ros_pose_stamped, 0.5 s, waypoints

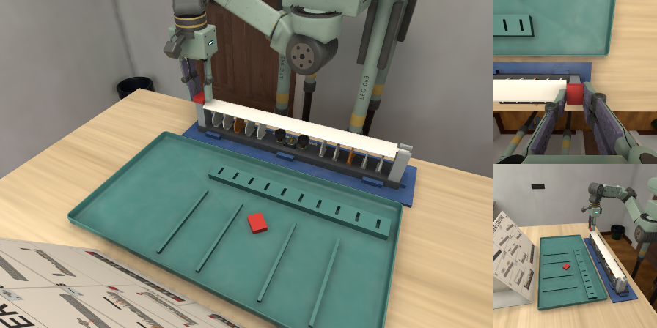R 533 -139 116, -1 0 -100, 12 -99 0, 27. Base. Camera 1009 312 468, -61 -42 -67, -55 83 -2
pose: {position: {x: 0.5328, y: -0.1392, z: 0.1158}, orientation: {x: -0.998, y: -0.058, z: 0.004, w: 0.000}}
gripper: {position: 0.0268}
base: {forward: 0.0000, left: 0.0000, turn_left: 0.000}

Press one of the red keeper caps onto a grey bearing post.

pose: {position: {x: 0.5329, y: -0.1402, z: 0.1036}, orientation: {x: -0.998, y: -0.058, z: 0.005, w: 0.000}}
gripper: {position: 0.0177}
base: {forward: -0.0001, left: 0.0000, turn_left: 0.000}
